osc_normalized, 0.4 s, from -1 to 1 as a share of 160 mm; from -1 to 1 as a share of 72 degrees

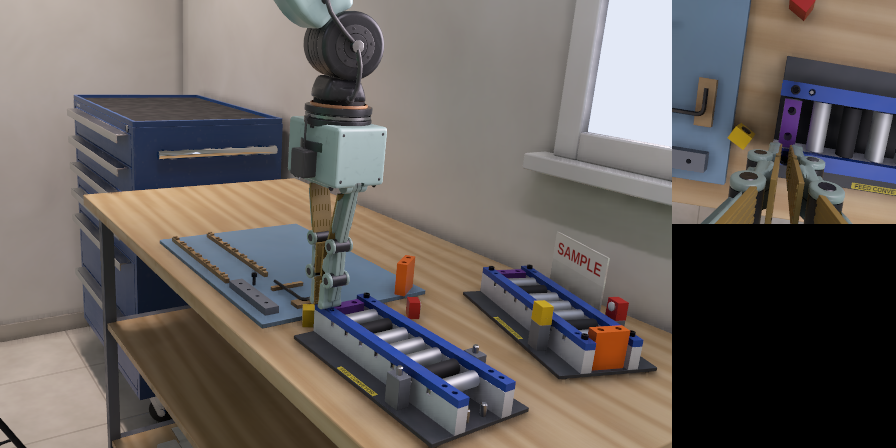R 922 -216 77, -1 0 -100, 1 -100 0, 8. Base. Camera 421 -951 429, 55 79 -27, 83 -56 6

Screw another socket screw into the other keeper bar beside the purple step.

[-0.005, 0.000, 0.000, 0.000, -0.002, -0.038, 0.74, 0.000, 0.000, 0.000]
